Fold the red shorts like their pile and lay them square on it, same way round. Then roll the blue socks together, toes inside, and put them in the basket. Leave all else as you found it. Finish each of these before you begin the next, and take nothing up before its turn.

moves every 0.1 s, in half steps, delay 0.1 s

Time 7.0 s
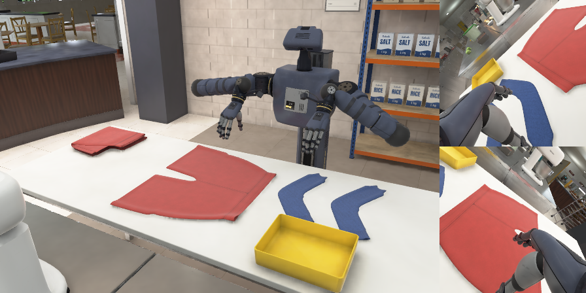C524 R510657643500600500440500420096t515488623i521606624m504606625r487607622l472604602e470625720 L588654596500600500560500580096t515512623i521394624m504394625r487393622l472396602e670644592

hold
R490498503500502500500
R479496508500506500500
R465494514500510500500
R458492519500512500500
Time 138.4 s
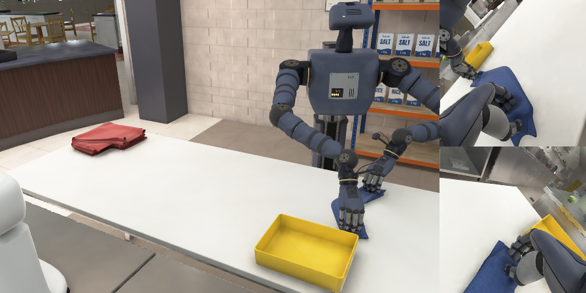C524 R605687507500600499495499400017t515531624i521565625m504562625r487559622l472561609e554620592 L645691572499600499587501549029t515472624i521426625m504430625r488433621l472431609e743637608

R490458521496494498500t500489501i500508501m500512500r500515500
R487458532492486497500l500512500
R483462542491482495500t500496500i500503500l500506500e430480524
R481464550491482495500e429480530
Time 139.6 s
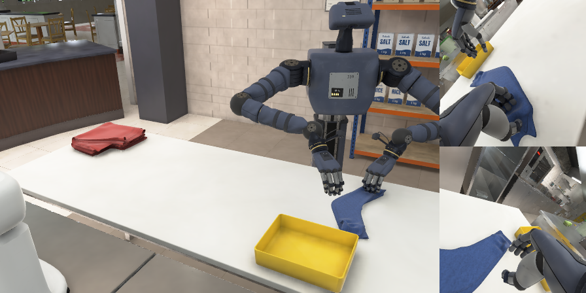C524 R594670540510598481526479406038t515520624i521573626m504573625r487574622l472576609e514614618 L645691572499600499587501549029t515472624i521426625m504430625r488433621l472431609e743637608

R480508575490484497500
R482512572492482497500
R486514570491482495500
R487516568491484495500
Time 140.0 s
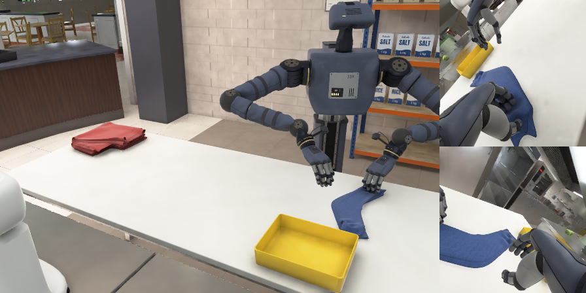C524 R589672558516595474538470413038t515520624i521573626m504573625r487574622l472576609e505615632 L645691572499600499587501549029t515472624i521426625m504430625r488433621l472431609e743637608

R487518564492484497500
R489520560490482497500
R492520555489482495500
R494520553491484495500
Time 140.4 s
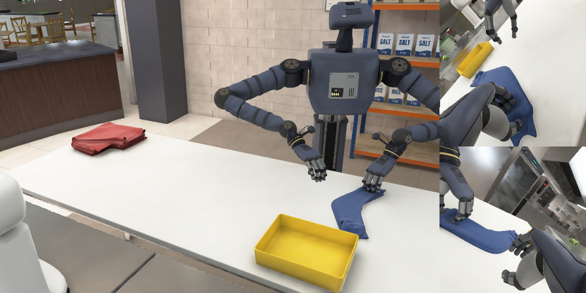C524 R588676569522593470547463420038t515520624i521573626m504573625r487574622l472576609e500617646 L645691572499600499587501549029t515472624i521426625m504430625r488433621l472431609e743637608

R497520547492484497500
R498520540490482497500
R500520534489482495500
R499516528492484497500
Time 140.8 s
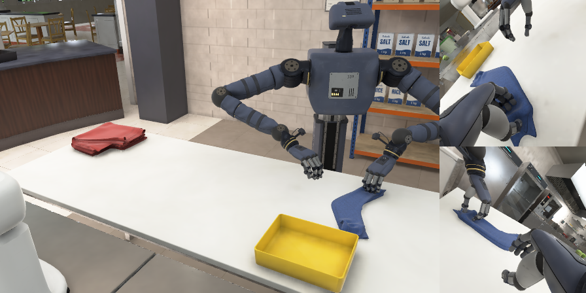C524 R587680579528590466555456429038t515520624i521573626m504573625r487574622l472576609e498619655 L645691572499600499587501549029t515472624i521426625m504430625r488433621l472431609e743637608

R498510516496490498500
hold
hold
hold
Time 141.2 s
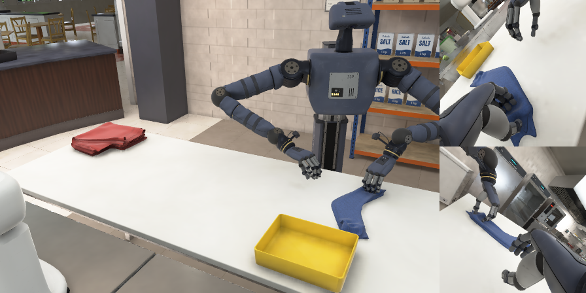C524 R587681582531588465559453434038t515520624i521573626m504573625r487574622l472576609e498619657 L645691572499600499587501549029t515472624i521426625m504430625r488433621l472431609e743637608

hold
hold
L502504502
hold
L502504502
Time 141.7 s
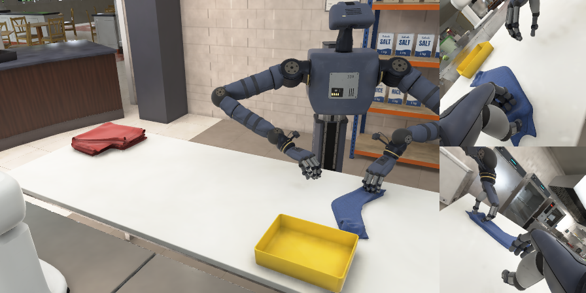C524 R587681582531588465559453434038t515520624i521573626m504573625r487574622l472576609e498619657 L645691572499600499587501549029t515472624i521426625m504430625r488433621l472431609e743637608

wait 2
L500504498t500497500i500502500m500501500
L498504498t501484496i500509499m500504499
L496504496t503470488i500516496m501508497
L494504497t505463481i499522494m501511496r500501500l500501500
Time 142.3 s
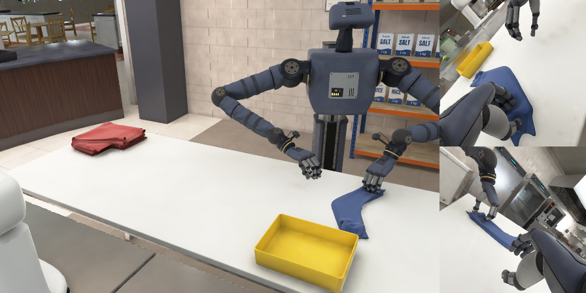C524 R587681582531588465559453434038t515520624i521573626m504573625r487574622l472576609e498619657 L645691572499600499587502549016t516463622i521431625m504433624r488433621l472431609e742637608

L494502497t504474485i499517494m500510497r500503500l500503500
L494500497t503481489m500508498
L493500495t503480489i500516495m500508498r500503500l501503500
L493502495t503479488i500517495m501509498r500503500l501503500
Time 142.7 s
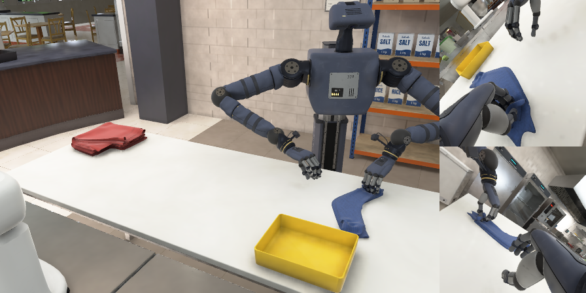C524 R587681582531588465559453434038t515520624i521573626m504573625r487574622l472576609e498619657 L643691571499600499587501549000t517450617i520436623m504438623r488436621l472433609e741638607

R500500500 L493502495i500518494
L494502497t503478487i499520494m501510497r500503500l500503500
Lt503477486i499520493m500510496l500503500
Lm500511496r500502500
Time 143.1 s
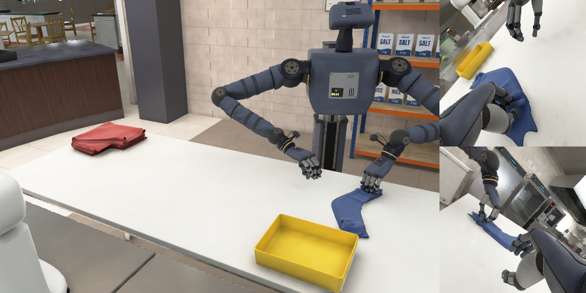C524 R587681582531588465559453434038t515520624i521573626m504573625r487574622l472576609e498619657 L642691570499600499587501549000t517450618i521436625m505440624r488439621l473437609e740638606

Lt503476485i499521492r500502500l500502500
hold
Lt503475485
Lm501511496r500501500l500501500
Lt503475484i499522491
Lt503475484r500501500l500501500
Li498523491r500501500
Lm500511495
L500502500500498500500
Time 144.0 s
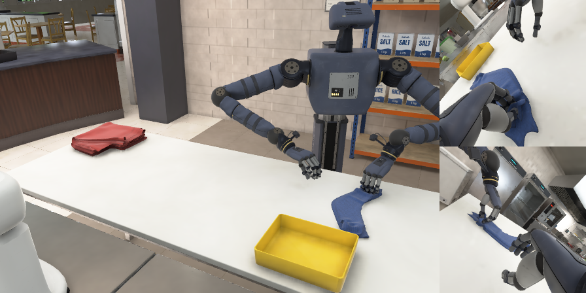C524 R587681582531588465559453434038t515520624i521573626m504573625r487574622l472576609e498619657 L642691570499600499587502549000t517449619i520435625m504441625r488443621l473441609e740638606

L497498494497496506500t501487493i500515495m500504497r500495501l499496501
L493494491493494513500t499513503i501500499m501491500r500486501l499488501
L495494494495494509500t498532505i501489500m501484500r500482500l500482500
L500498500498498500500t498536505i500486500m501482501
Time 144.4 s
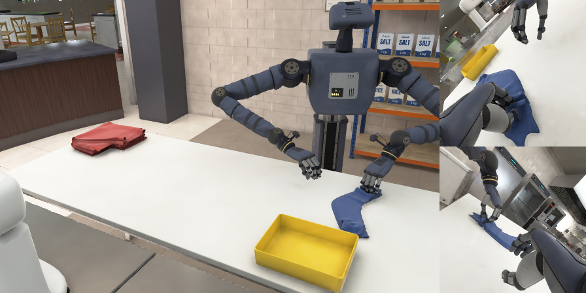C524 R587681582531588465559453434038t515520624i521573626m504573625r487574622l472576609e498619657 L641690569493600496585508552012t516460622i521434624m504433624r488430622l472429610e741639608

L502498502502500496500i500488501m500489501r500492499l501491499
L502500502t500510500i500496500
L504500502502500498500t500501500
L506500503
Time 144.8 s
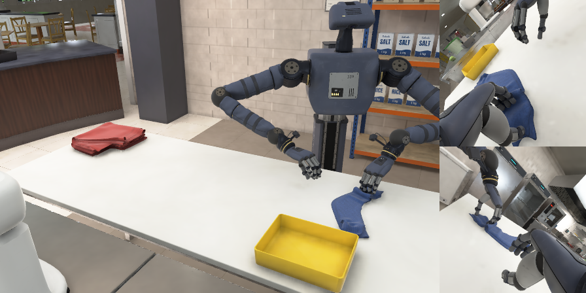C524 R587681582531588465559453434038t515520624i521573626m504573625r487574622l472576609e498619657 L641690569495600497585506552047t515485624i521423625m504423625r488423621l473421609e741639608

L504500504502500498500
L504500504
L504500502
L504500502
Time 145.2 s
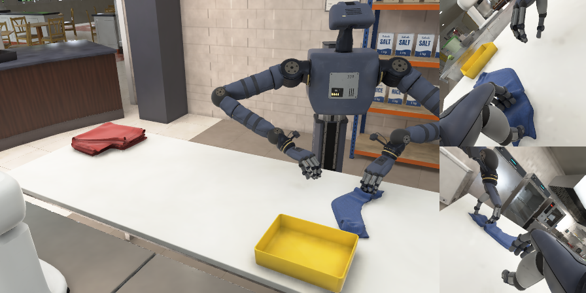C524 R587681582531588465559453434038t515520624i521573626m504573625r487574622l472576609e498619657 L642690570496600498585504552046t515484624i521423625m504423625r488422621l473421609e741638608

L504500504500500498500
L504500504
L502498502500500502500
hold
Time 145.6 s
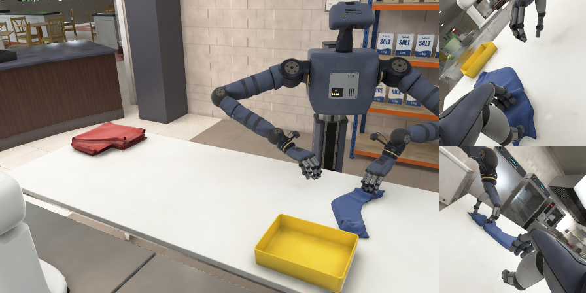C524 R587681582531588465559453434038t515520624i521573626m504573625r487574622l472576609e498619657 L643690570496600498585504552046t515484624i521423625m504423625r488422621l473421609e742638608

L500504500498500502500
L500508500
L500508500
L500508500
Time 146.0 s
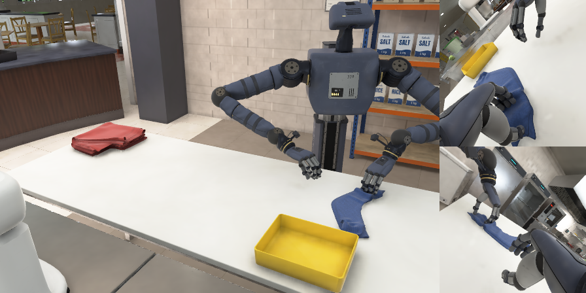C524 R587681582531588465559453434038t515520624i521573626m504573625r487574622l472576609e498619657 L643691570495600497585506552046t515484624i521423625m504423625r488422621l473421609e742638609

L500508500
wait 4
L500508500t500495501i500504501m500505500r500505500l500506500
L500508500502500498500t500495500
L500508498i500505500m500505500r500505500l500506500
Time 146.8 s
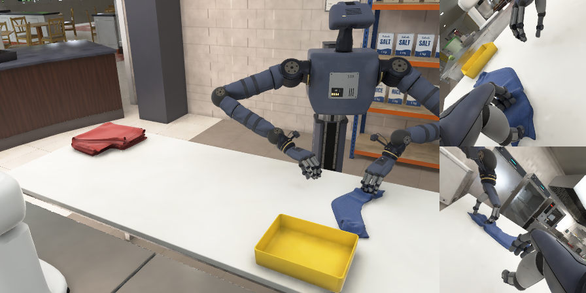C524 R587681582531588465559453434038t515520624i521573626m504573625r487574622l472576609e498619657 L643691570496600497585505552044t515483625i521424626m504425625r488425621l473424609e741639608

L500508498500500502500t500495500i500506500m500505500r500505500l500505500
L500508498t500496500i500507500m500505500r500505500l500505500
Lt500496500m500505500r500505500l500505500
Lt500495500i500507500m500505500r500505500l500505500
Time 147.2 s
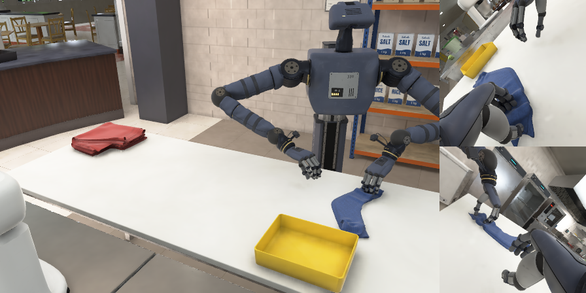C524 R587681582531588465559453434038t515520624i521573626m504573625r487574622l472576609e498619657 L642691570496600497585505552033t514479624i521431626m504431625r488431621l472430609e741639608

L500508498498500502500i500507500m500505500r500504500l500505500
Lt501495500i500507499m500505500r500505500l500505500
L500508500498498502500t501495500i500507499m500505500r500505500l500505500
L500510500498498504500t501495500i500506500m500505500r500505500l500505500
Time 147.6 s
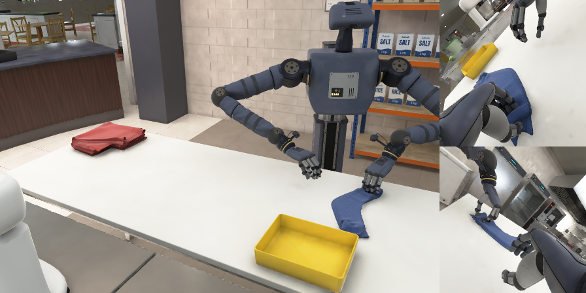C524 R587681582531588465559453434038t515520624i521573626m504573625r487574622l472576609e498619657 L642691570495600496585506552022t515475624i521439625m504437625r488437621l472437609e742639609

L500508500498500504500t500495500i500505500m500505500r500505500l500505500
L500510500498500504500t500495500i500506500m500505500r500505500l500505500
L500510500496500504500t500495500i500506500m500505500r500505500l500505500
Lt501495500i500506499m500505500r500505500l500505500
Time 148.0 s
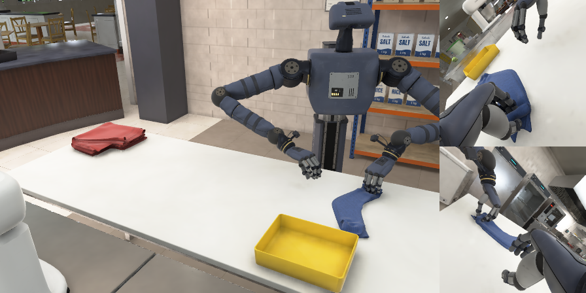C524 R587681582531588465559453434038t515520624i521573626m504573625r487574622l472576609e498619657 L642691570492600495584510553010t514470624i521445626m504443625r488443621l472443609e742639610

L502510500500500502500t501495500i500507498m500505500r500505500l500505500
Lt501494500i500506498m500506500r500505500l500505500
Lt501499500m500506500r500505500l501504500
Lt501496499i500502499m500502499r500504500
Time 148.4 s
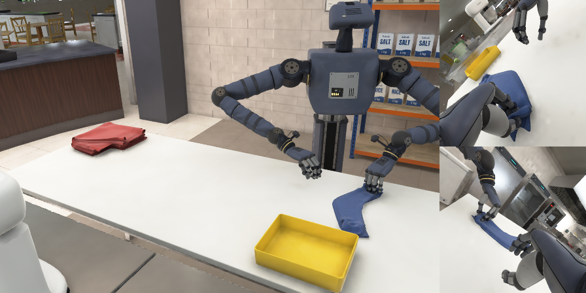C524 R587681582531588465559453434038t515520624i521573626m504573625r487574622l472576609e498619657 L642691570490599494584511553005t514468625i521448626m504448626r487450622l472449609e743639610

Lt502479493i499511496m501506496
Lt505463484i498520491m501510494
Lt507455475i497526487m501513492
hold
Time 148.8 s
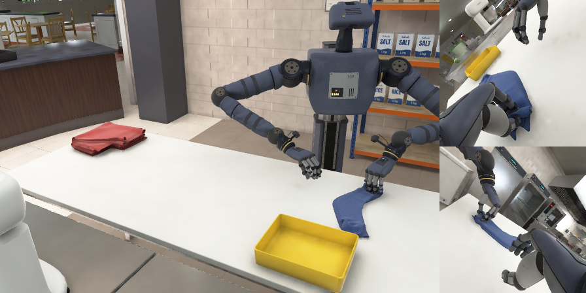C524 R587681582531588465559453434038t515520624i521573626m504573625r487574622l472576609e498619657 L642691570490599494584511553001t514464624i521448626m504448626r487452622l473451609e743639610

Lm501514492
Lt507457475i497527486
Lm501515492
Lt507456475
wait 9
L498496498505500491500
L494484497510500483500
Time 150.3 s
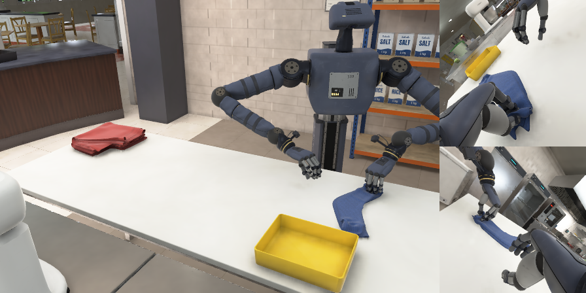C524 R587681582531588465559453434038t515520624i521573626m504573625r487574622l472576609e498619657 L642691570491599494584511553001t515464624i522448626m504448626r487452622l473451609e742639609

L491478495512500481500m501516492
L491474495512500481500
L491476495512500481500e467480455
L489480495512500481500
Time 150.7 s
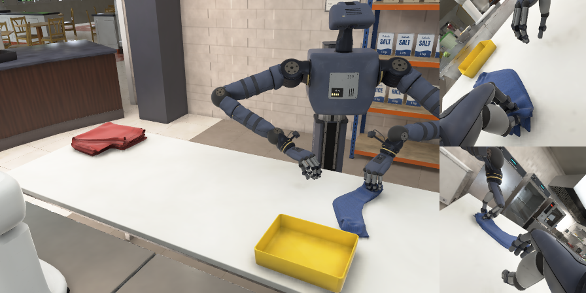C524 R587681582531588465559453434038t515520624i521573626m504573625r487574622l472576609e498619657 L641686569505600503585494553000t515464624i522448626m504449627r487453622l473451609e735636601

L489486493514502480500
L489490493514500480500
L487490491512500481500
L487490491512500481500
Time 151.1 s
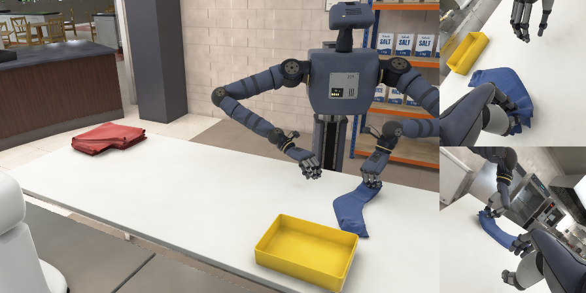C524 R587681582531588465559453434038t515520624i521573626m504573625r487574622l472576609e498619657 L639683568519597513583477552000t515463624i522448626m504449626r487453622l473451609e726634593

L487492491512500481500
L485494492512500481500
L485496492512500481500
L485496492512500481500
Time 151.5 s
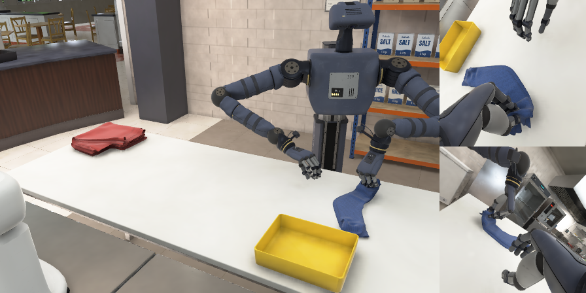C524 R587681582531588465559453434038t515520624i521573626m504573625r487574622l472576609e498619657 L637682566533592521578461549000t515463624i522448626m504449626r487453622l473451609e716631586

L485498492510500481500
L485500492510500481500
L485502492512500481500
L485506490512500481500
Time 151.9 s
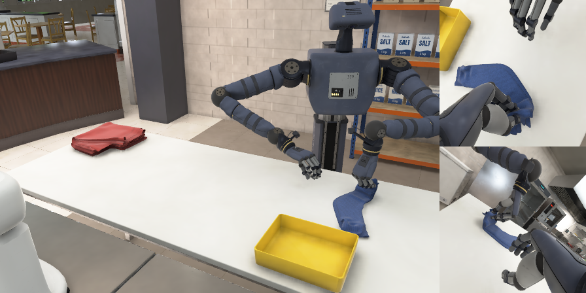C524 R587681582531588465559453434038t515520624i521573626m504573625r487574622l472576609e498619657 L634681565546584529571446545000t515463624i522448626m504449626r487453622l473451609e705629582

L485510490512500481500
L485512492512502481500
L485514492512502481500
L485518492510500481500
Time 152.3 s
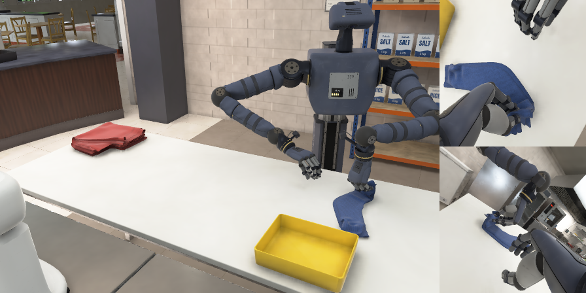C524 R587681582531588465559453434038t515520624i521573626m504573625r487574622l472576609e498619657 L631683563558573536563432538000t515463624i522448626m504449626r487453622l473451609e692628580

L485520490510500481500
L485520490510500483500
L491512495507500489500
hold
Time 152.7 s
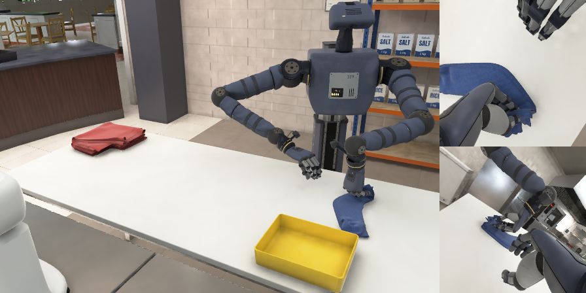C524 R587681582531588465559453434038t515520624i521573626m504573625r487574622l472576609e498619657 L628687561567561542552421532000t515463624i522448626m504449626r487453622l473451609e681628580

hold
hold
Li496528485
hold
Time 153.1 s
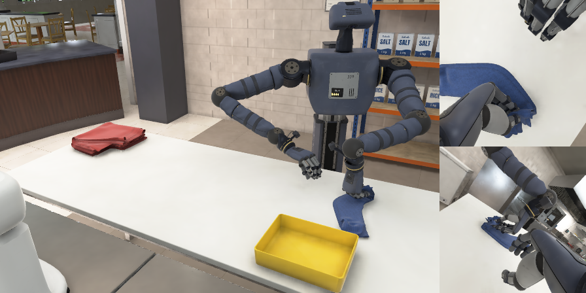C524 R587681582531588465559453434038t515520624i521573626m504573625r487574622l472576609e498619657 L628687561567562542552421532000t515463624i522448626m504449626r487453622l473451609e681628580

L498500498
L496502496
L494502497498500502500
L491502495
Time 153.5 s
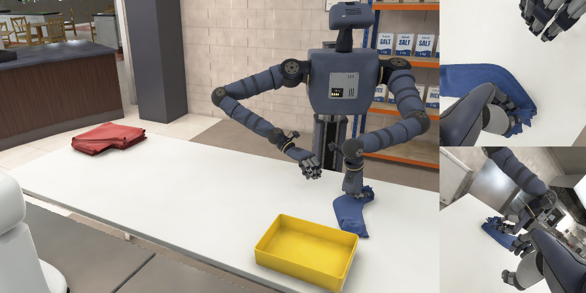C524 R587681582531588465559453434038t515520624i521573626m504573625r487574622l472576609e498619657 L628687561567562541553421532000t515463624i522448626m504449626r487453622l473451609e680628580

L493502495498500502500
L493504495498500504500
L496502496
hold
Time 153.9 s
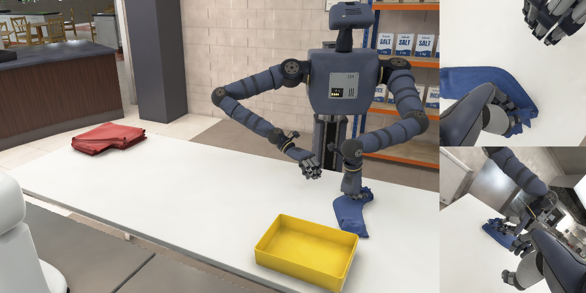C524 R587681582531588465559453434038t515520624i521573626m504573625r487574622l472576609e498619657 L626688560565564541555423533000t515463624i522448626m504449626r487453622l473451609e679628580

L498500500
hold
hold
hold
L498494498494500505500t506461479i497524488m501512493r500498500l499498501
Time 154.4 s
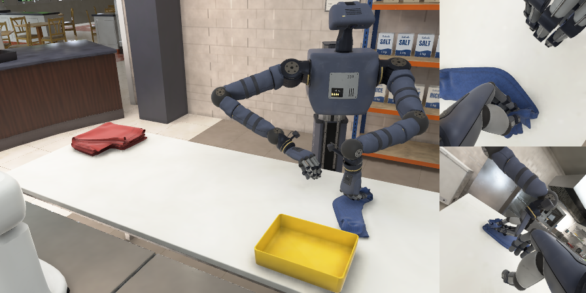C524 R587681582531588465559453434038t515520624i521573626m504573625r487574622l472576609e498619657 L626688559565564541555423533000t515463624i522448626m504449626r487453622l473451609e679628580

L493486495491500511500t503481492i499507496m501499497r499489501l497490501
L491484493491500513500t501506499i499487499m501487500r499479501l498481501
L487488493494500515500t501516500i499481499m501482500r499480501l500479500
L483490490492500515500t500521501i499481498m502480499r501490499l501486499
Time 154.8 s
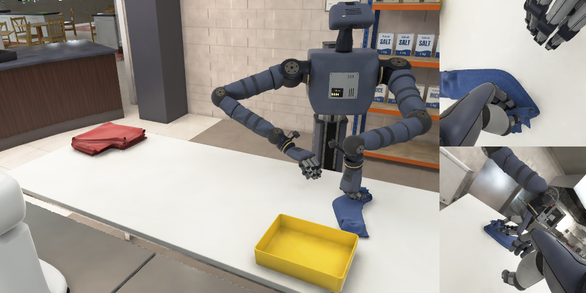C524 R587681582531588465559453434038t515520624i521573626m504573625r487574622l472576609e498619657 L624686558560571537560430537007t515463623i521441626m503441626r486438623l470437610e683628580

L481490488491500513500t500515501i500488499m501488499r501493499l501492499
L481490488491500513500t500505501i500496500m501495500l501496499
L485490490491500513500t500499501i500501501m500500501r500496500
L491490495491500513500t500498500
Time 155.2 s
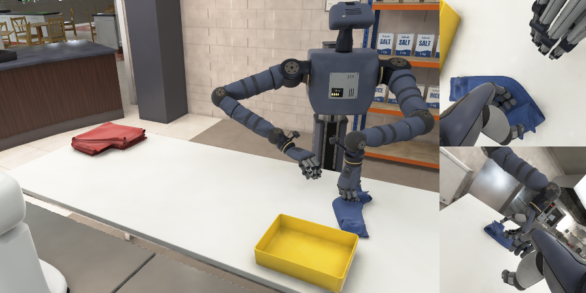C524 R587681582531588465559453434038t515520624i521573626m504573625r487574622l472576609e498619657 L619684555551580531568440542039t515480625i521426625m504426625r487428622l472425609e685627580

L498492498491500513500m500501500
L502492500492500515500e532498498
L502488502492500515500
L504488504493500513500
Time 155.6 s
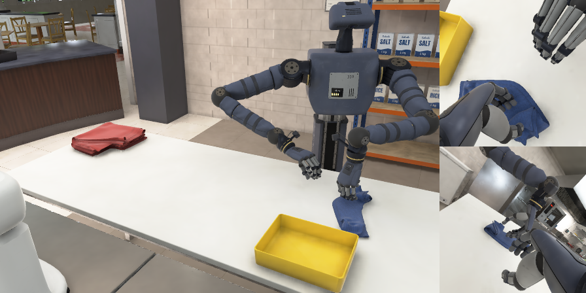C524 R587681582531588465559453434038t515520624i521573626m504573625r487574622l472576609e498619657 L618682555544586527573449545037t515479624i521428625m504427625r487427622l472425609e691627580

L504490504493500513500
L504490502491500513500
L504488502491500513500
L504490504491500513500
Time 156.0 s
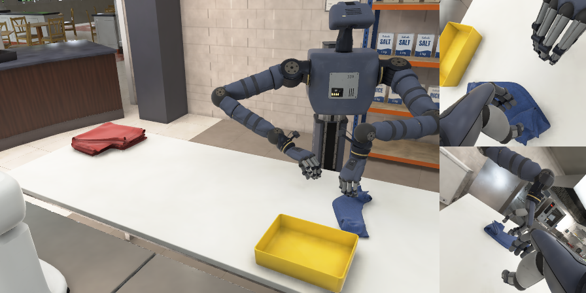C524 R587681582531588465559453434038t515520624i521573626m504573625r487574622l472576609e498619657 L619680555535591521578459548037t515479624i521428625m504427625r487427622l472425609e698628581

L504492504492500515500
L504494504494500515500
L506496503493500513500
L506498503491500513500
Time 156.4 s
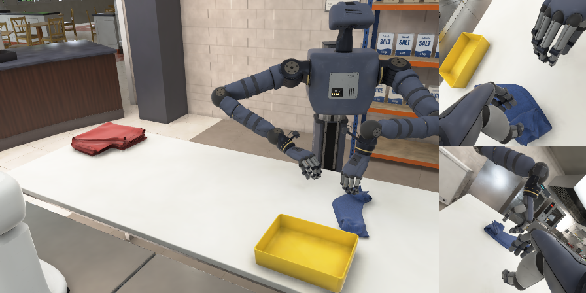C524 R587681582531588465559453434038t515520624i521573626m504573625r487574622l472576609e498619657 L619678556525596516581471550037t515479624i521428625m504427625r487427622l472425609e705630583

L506498503491500513500
L507500505491498513500
L509500505491500513500
L511500507492500515500
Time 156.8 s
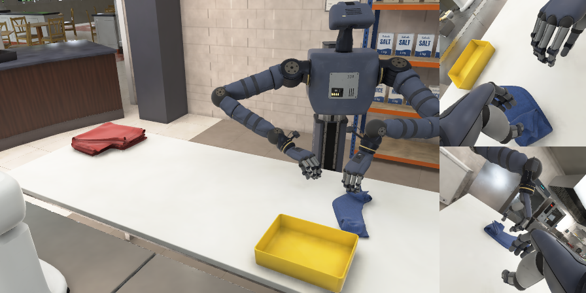C524 R587681582531588465559453434038t515520624i521573626m504573625r487574622l472576609e498619657 L621678556514599508584484552037t515479624i521428625m504427625r487427622l472425609e711633585

L513500507494500515500
L513500509493500513500
L513500509491500513500
L515500508491500513500
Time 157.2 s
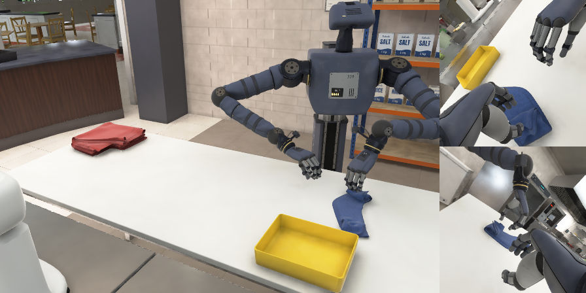C524 R587681582531588465559453434038t515520624i521573626m504573625r487574622l472576609e498619657 L623678558504600502585496553037t515479624i521428625m504427625r487427622l472425609e719635590

L515500510491500513500
L515500510491500513500
L515500510493500513500
L509500507495500509500
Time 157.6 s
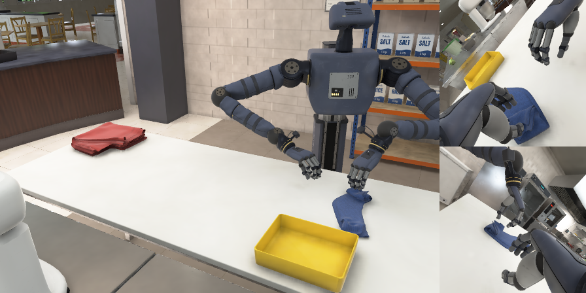C524 R587681582531588465559453434038t515520624i521573626m504573625r487574622l472576609e498619657 L626678559495600497585506553037t515479624i521428625m504427625r487427622l472425609e727637595

hold
L500500500
hold
Lt500504500i500495500m500496500r500495500l500496500
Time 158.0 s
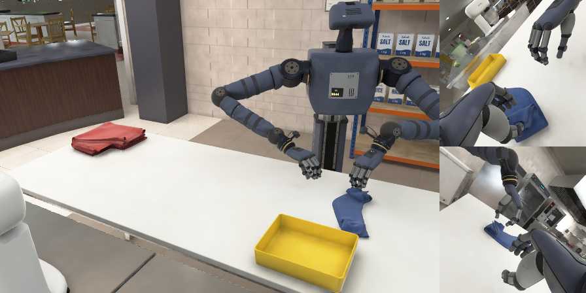C524 R587681582531588465559453434038t515520624i521573626m504573625r487574622l472576609e498619657 L626678560493600495585509553037t515479624i521428625m504427625r487427622l472425609e728638596

L506500503t500513500i500487500m500487500r500487500l500487500
L513500509t500520500i500480500m500480500r500480500l500481498
L517500510500500502500t500525500i500476500m500476500r500479500l500479494
L521500512t500522498i500479498m500479499r500480500l500484493
